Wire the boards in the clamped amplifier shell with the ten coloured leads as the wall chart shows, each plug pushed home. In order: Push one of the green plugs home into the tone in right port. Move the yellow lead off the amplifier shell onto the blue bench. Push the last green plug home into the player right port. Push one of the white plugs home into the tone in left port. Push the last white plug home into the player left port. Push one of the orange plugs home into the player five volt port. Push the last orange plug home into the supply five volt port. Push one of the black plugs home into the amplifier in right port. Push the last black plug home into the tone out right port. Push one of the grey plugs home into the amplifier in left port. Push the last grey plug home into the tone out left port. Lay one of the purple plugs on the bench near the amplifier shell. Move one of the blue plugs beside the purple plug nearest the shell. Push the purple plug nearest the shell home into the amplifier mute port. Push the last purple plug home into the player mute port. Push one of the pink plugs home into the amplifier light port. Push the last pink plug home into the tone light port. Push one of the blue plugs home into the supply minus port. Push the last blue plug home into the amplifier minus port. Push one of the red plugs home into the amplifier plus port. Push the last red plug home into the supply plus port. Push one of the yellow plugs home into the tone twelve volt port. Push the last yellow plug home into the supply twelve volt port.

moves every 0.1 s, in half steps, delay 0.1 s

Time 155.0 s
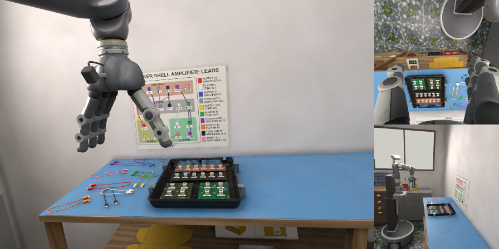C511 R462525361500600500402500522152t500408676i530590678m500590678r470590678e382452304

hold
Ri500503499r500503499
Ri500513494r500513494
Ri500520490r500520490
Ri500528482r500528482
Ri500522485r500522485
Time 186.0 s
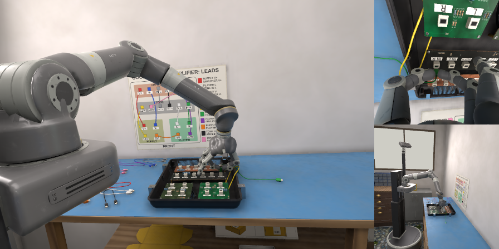C511 R528594468494596529401490510004t500485658i530595676m500512661r470595676e451473435

hold
hold
hold
R500496500
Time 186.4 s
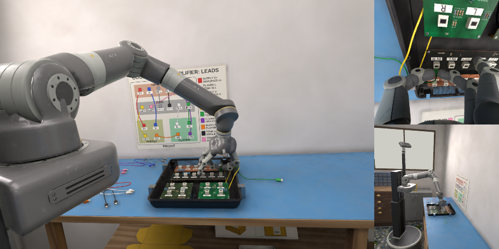C511 R528594468494596529401490510004t500485658i530595676m500512661r470595676e451473435

R502490501502500501500
R500484500503500499500
R499482496501502496500
R498488489499502496500
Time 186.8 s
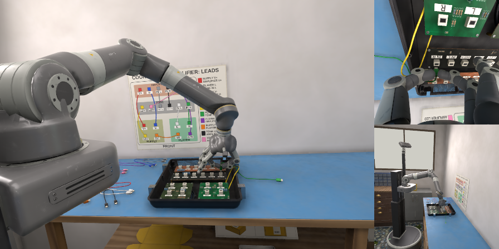C511 R528592468494595530401490510004t500485658i530595676m500512661r470595676e451472434

R495496483499500496500
R498500489
hold
hold
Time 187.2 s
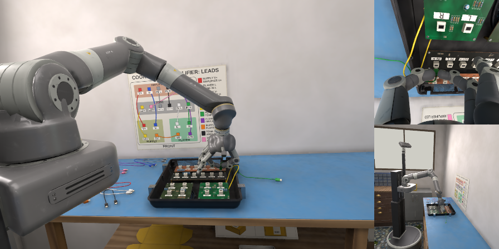C511 R527590465497595530401493511004t500485658i530595676m500512661r470595676e448470434

hold
hold
hold
hold
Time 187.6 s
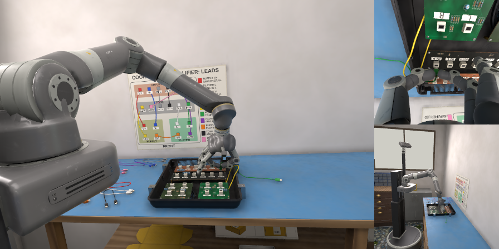C511 R527590465497595530401493511004t500485658i530595676m500512661r470595676e448470434

R500504500
R498510499499502497500
R498510499
R500508500
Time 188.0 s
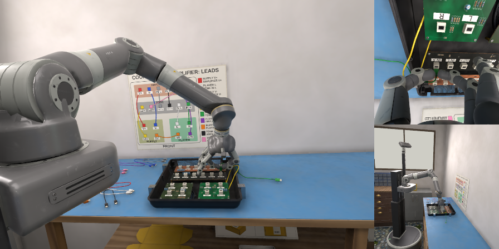C511 R527592465498596529401494512004t500485658i530595676m500512661r470595676e447470434

R500506500
R500506500
hold
R498504499
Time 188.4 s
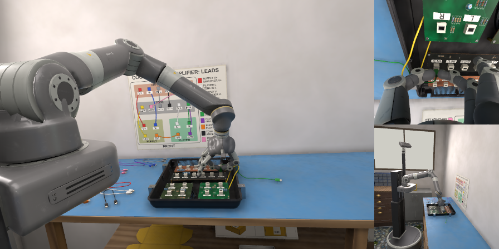C511 R527593465498596529401494512004t500485658i530595676m500512661r470595676e447471435

hold
R500504500t500506497m500490495
Rt500507496m500488494
Rt500508496m500487493
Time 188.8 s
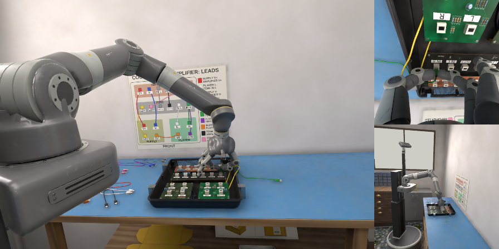C511 R527593465498596529401495512004t500485658i530595676m500512661r470595676e447471435

Rt500509495m500485492
Rt500510494m500484490
Rt500511493m500482489
hold
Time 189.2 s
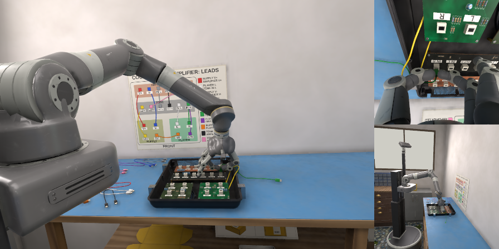C511 R527593465498596529401495512004t500485658i530595676m500512661r470595676e447471435

hold
hold
hold
hold
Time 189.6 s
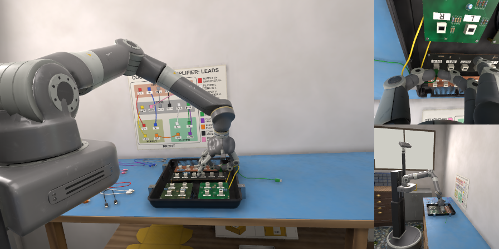C511 R527593465498596529401495512004t500485658i530595676m500512661r470595676e447471435

hold
hold
hold
hold
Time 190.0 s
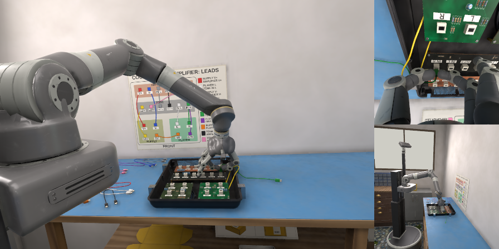C511 R527593465498596529401495512004t500485658i530595676m500512661r470595676e447471435

hold
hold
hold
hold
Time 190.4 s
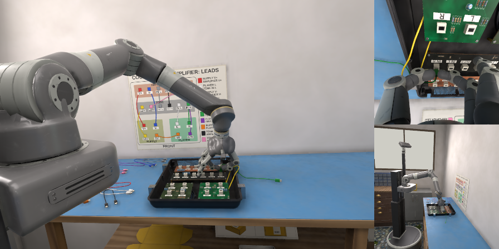C511 R527593465498596529401495512004t500485658i530595676m500512661r470595676e447471435

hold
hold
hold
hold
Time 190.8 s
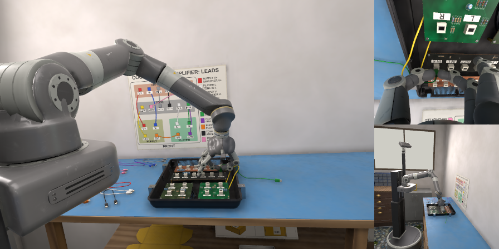C511 R527593465498596529401495512004t500485658i530595676m500512661r470595676e447471435

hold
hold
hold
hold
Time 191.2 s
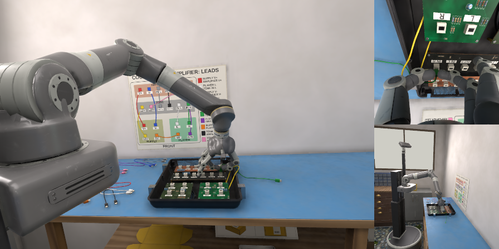C511 R527593465498596529401495512004t500485658i530595676m500512661r470595676e447471435

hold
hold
R500498500
R500492500
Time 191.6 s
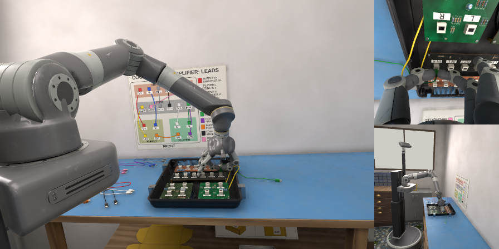C511 R527593465498596529401495512004t500485658i530595676m500512661r470595676e447471435

R500486500t500510494m500484491
R500486500497500501500t500507496i500499500m500489494r500499500
R499490502t500506497m500491496
hold
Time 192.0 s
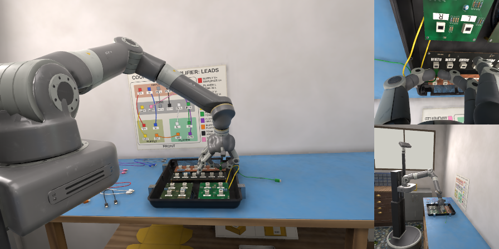C511 R527591465498596528401494512004t500485658i530594676m500512661r470594677e447470434

R500500500i500501500
Rm500491495r500501500
hold
hold
R500504500
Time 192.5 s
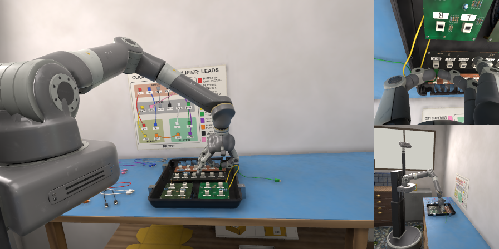C511 R527590465498596528401494512004t500485658i530595676m500512661r470595676e447470434

R500510500499498502500
R500510500
R500508500
R498506499
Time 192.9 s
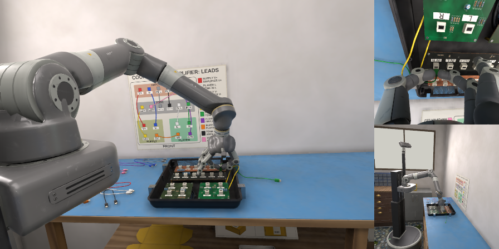C511 R527592465496596528401493511004t500485658i530595676m500512661r470595676e448471435

R498506499
R500506500
R500506500t500506496
Rt500507496m500489494
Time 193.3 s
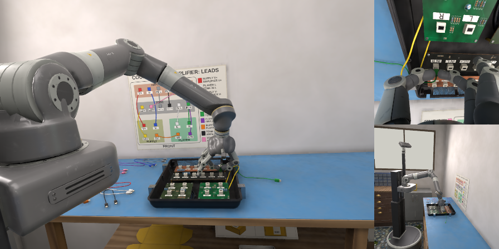C511 R527593465497596528401493511004t500485658i530595676m500512661r470594676e448471435

Rt500508495m500487493
Rt500509494m500485491
Rt500510494m500484490
Rt500511493m500482489
hold
R500504500498500499500
R499504502487502500500
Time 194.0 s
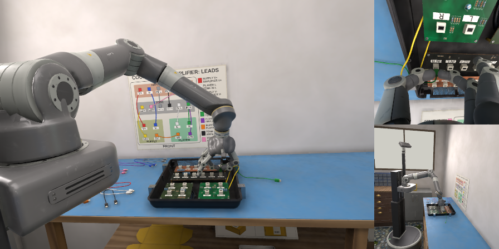C511 R527593465497596528401493511004t500485658i530595676m500512661r470595676e448471435

R499506502475502498500e476532513
R497506501471500498500
R497506503471500498500
R499508502475500498500
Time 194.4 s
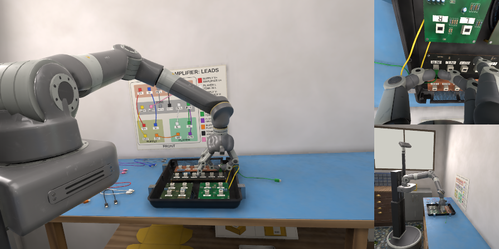C511 R527593465498599514401496512004t500485658i530595676m500513661r470594677e445476436

R498508499482500498500
R498508499490500499500
hold
hold
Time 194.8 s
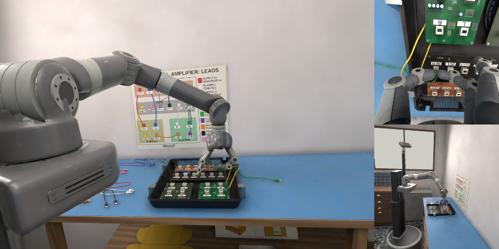C511 R527593465499600501401499513004t500485658i530595676m500513661r470594677e443480438

R499512497t500513492m500479487r500501499
R499514496t500516489m500474482
R499516496t500517489m500473482
R501518498
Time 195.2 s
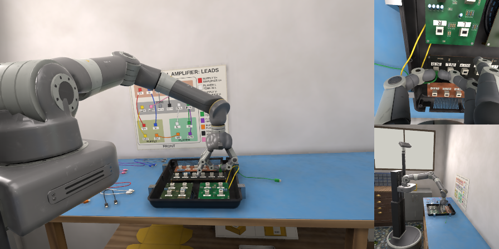C511 R527594465500600501401499513004t500485658i530595676m500513661r470595676e443480438

R500520500r500499500
R500518500m500473481
R498516499m500473482
hold
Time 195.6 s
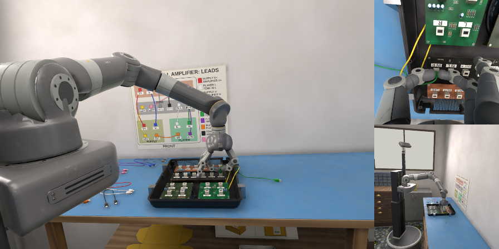C511 R527595465500600501401499513004t500485658i530595676m500513661r470594676e443481438

hold
R500506500t500509495m500485492
R501498498500500500500t500500499m500499500
R501496498t500498500m500501500
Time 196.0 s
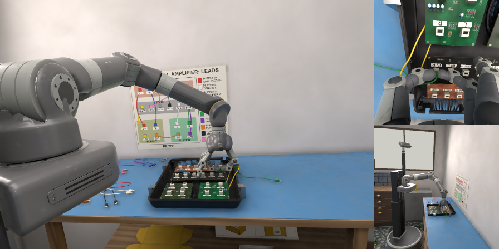C511 R527595465499600501401499513004t500485658i530595676m500512661r470594676e443481438

R501496498t500497500m500503500
R501494498t500496500m500505500
R501490498i500511494m500504500r500511495
R499476496501500498500i500519490m500502499r500520490
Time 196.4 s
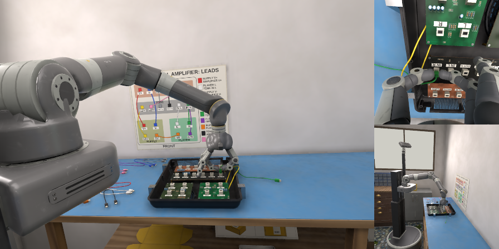C511 R527594465500600501401500513009t500483658i530595676m500515661r470594676e443480438

R497458490499500496500i500523486r500518490
R496440488498500493500i500516489r500518488
R498428489498500489500r500513490
R497428490498500489500i500505496r500510492
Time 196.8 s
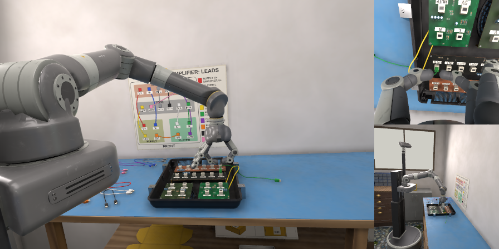C511 R527583462504600501401504513012t500481658i530616665m500517660r470617664e439474437

R496436492498500493500i500505496
R499454496i500505496
R503470499i500505496r500501499e494492498
R503486499i500505495r500501499
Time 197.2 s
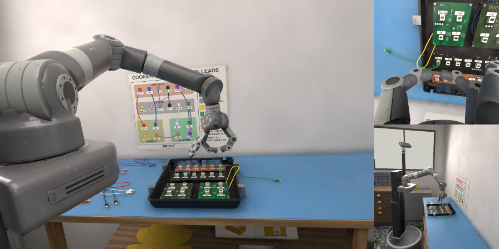C511 R526570461509600500401509513013t500481658i530620661m500517660r470624658e432466435

Ri500504496
R500500500i500504496
hold
R502500501499502502500t500496500m500504500
R507504498502504505500
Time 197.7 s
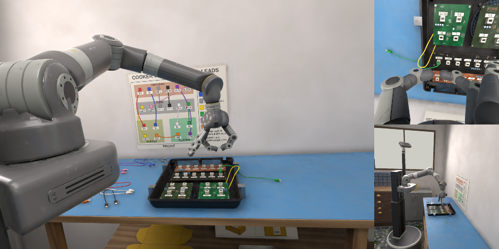C511 R526569461509600500401509513013t500481658i530621661m500517660r470624657e431466435

R516506497505506510500m500504500
R527510495510512520500
R538514494515518529500
R548522491520522534500e621508477
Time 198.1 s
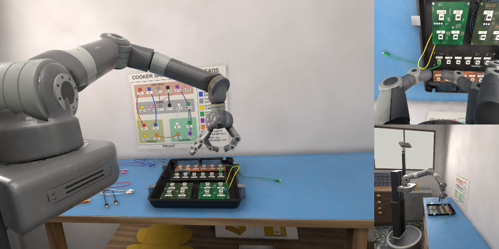C511 R528570461503600502401502517020t500477658i530621660m500520660r470625657e441465434

R553526489523522536500
R553532487529522538500i500505496
R551534486533524539500
R548540485534524537500
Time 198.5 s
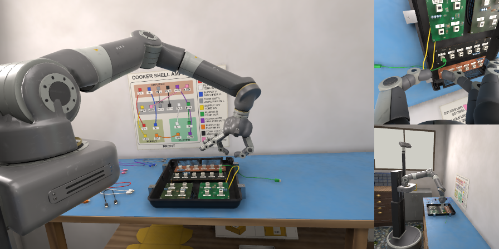C511 R540576459476595522410470532021t500477658i530622660m500521660r470625657e469468427

R541542487533520533500i500501499
R531540490531516526500
R523536495525514519500
R513528500519510513500
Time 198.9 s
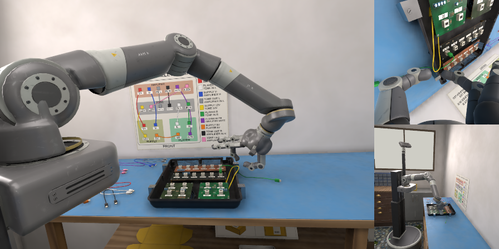C511 R548584457459579547426442534021t500477658i530625656m500521660r470625657e494477413

R503520503510506508500
R499512504505502504500
R496506505
hold
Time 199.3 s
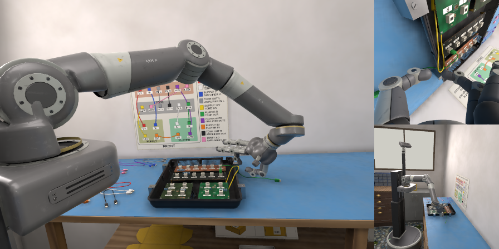C511 R550589458456571555432434532021t500477658i530625657m500521660r470625657e500483408

hold
R500502500
hold
hold
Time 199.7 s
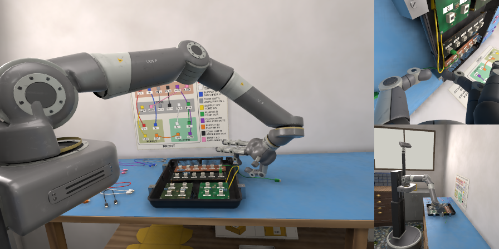C511 R550589458456571556432434531021t500477658i530625657m500521660r470625657e500483408

R497500501
R494504504
R490510509
R485514514
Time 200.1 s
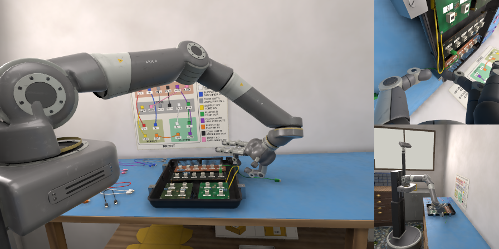C511 R549590459456571556432434531021t500477658i530625657m500521660r470625657e500483409

R484516516
R486516516
R489516513
R490514511
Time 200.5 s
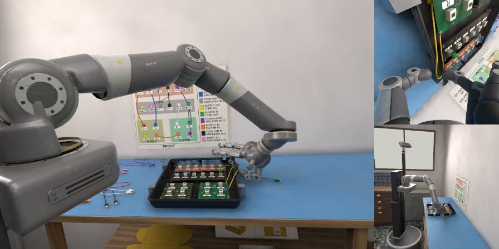C511 R546594462456571556432434531021t500477658i530625657m500521660r470625657e498485411

R493510508
R495506507
R497504503
hold
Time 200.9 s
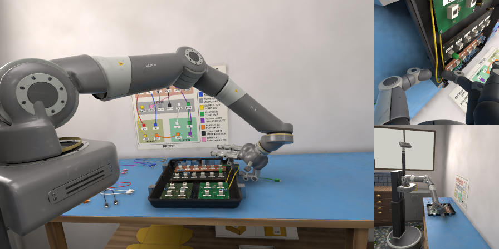C511 R544596464456571556432434531021t500477658i530625657m500521660r470625657e498486412

hold
Rt500502500m500498500
Rt500505500m500495500
Rm500495500
Rt500504500m500495500
Rt500503500m500495500
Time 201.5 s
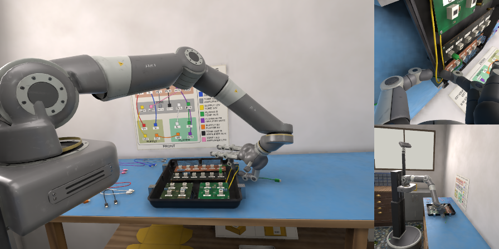C511 R544596464456571556432434531014t500480658i530625657m500518660r470625657e498486412

Rt500503500m500495500
Rt500503500m500495500
Rt500504500m500495500
Rt500504500m500499500
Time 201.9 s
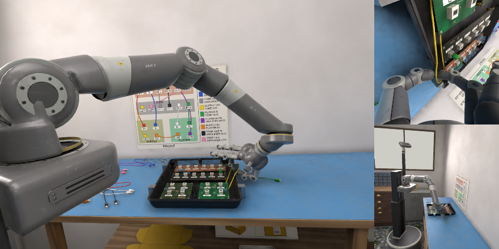C511 R544596464456571556432434531006t500483658i530625657m500512660r470625657e498486412

Rt500501500
Rt500501498i500498502m500496497r500499501
Rt500503497i500495505m500491495r500494506
Rt500505497i500493506m500488494r500493506
Rt500505497i500492507m500489494r500493506
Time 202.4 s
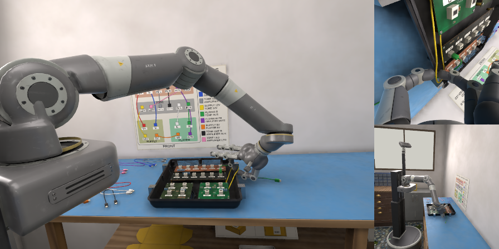C511 R544596464456571556432434531004t500484658i530625657m500512661r470624657e498486412

Ri500492506r500492506
Ri500492506r500492506
Ri500492506r500492506
Ri500492505r500492505
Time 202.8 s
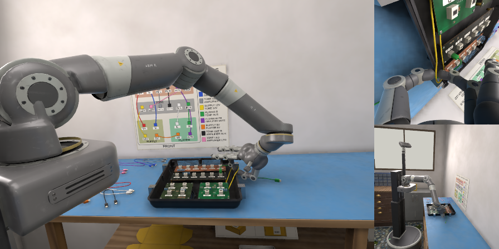C511 R544596464456571556432434531004t500484658i530614666m500512660r470614666e498486412

Ri500493504r500492505
Ri500497502
R502498501498500499500i500495503r500494503
R501494503499500497500
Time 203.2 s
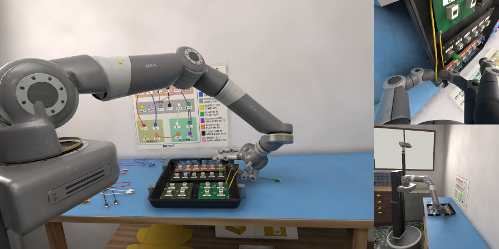C511 R544596464456571556432434531004t500484658i530606671m500512661r470605672e498486412

R503490503498500495500i500497501r500495502
R504484506496498494500t500505497i500499501m500493496r500495502
R505478510494498492500t500504498i500499500m500496498
R506476513493498491500t500503499i500497501m500497500r500496502
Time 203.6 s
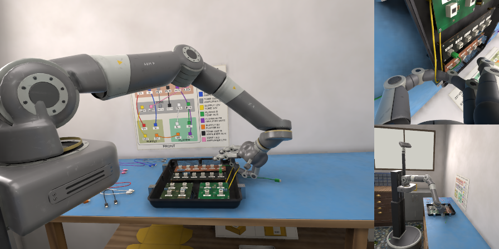C511 R545595464458573554430436532000t500486657i530602673m500506657r470599674e496484413

R509478516491498488500t500502500i500501499m500499501r500499500
R510480520490496486500i500500499r500503499e470494525
R511482523490496486500m500498500r500505498
R510484525490496486500t500503499i500500499r500505498
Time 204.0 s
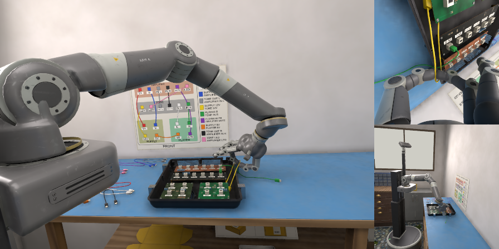C511 R547589468464580548424445534000t500485658i530602673m500507658r470596675e490481417

R512484525491494484500i500501500
R512484525491494484500r500502499
R510484527491494482500i500501500
R510484525491494482500
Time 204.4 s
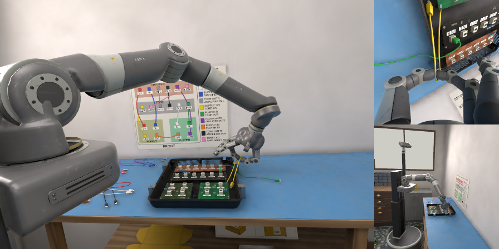C511 R550586473472587541417457535000t500486658i530602673m500507659r470601674e485480421

R509482522491494484500m500497499
R509480518491494484500
R505486510495496490500
R501494504498498495500
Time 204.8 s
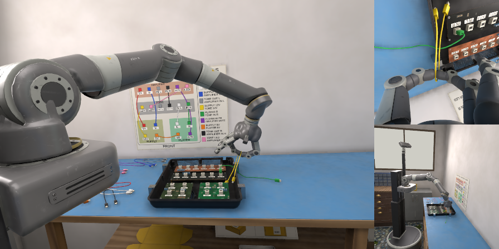C511 R552582478481592533411470533000t500486658i530602673m500507659r470602673e479480425

hold
hold
R500500500
hold
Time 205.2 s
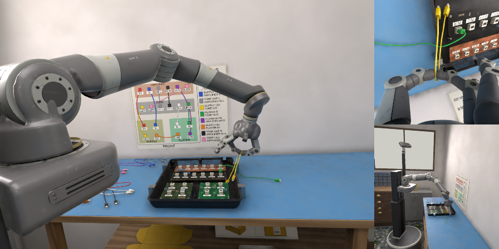C511 R552581478483593532410472532000t500486658i530602673m500507659r470602673e478480425

hold
hold
hold
hold
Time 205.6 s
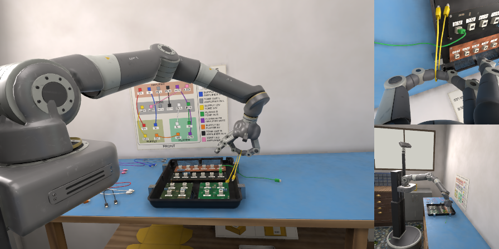C511 R552581478483593532410472532000t500486658i530602673m500507659r470602673e478480425

hold
R499494497
R498486495499498497500
R495476490496496494500
